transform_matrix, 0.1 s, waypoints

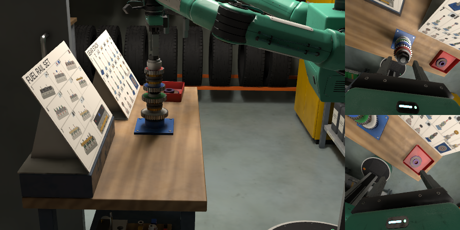R 651 -168 1181, 0 0 -100, 75 -66 -1, 99. L 702 97 1172, 0 0 -100, 25 -97 0, 60. Camera 492 1648 1540, 9 -93 -36, -100 -10 1
right matrix: 0.658 0.753 -0.003 0.651 0.753 -0.658 0.004 -0.168 0.001 -0.005 -1.000 1.181; gripper: 0.099
left matrix: 0.968 0.252 -0.002 0.702 0.252 -0.968 0.000 0.097 -0.001 -0.001 -1.000 1.172; gripper: 0.060

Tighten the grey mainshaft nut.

right matrix: 0.660 0.751 -0.001 0.650 0.751 -0.660 0.003 -0.168 0.001 -0.003 -1.000 1.181
left matrix: 0.967 0.253 -0.001 0.697 0.253 -0.967 0.000 0.105 -0.001 0.000 -1.000 1.193
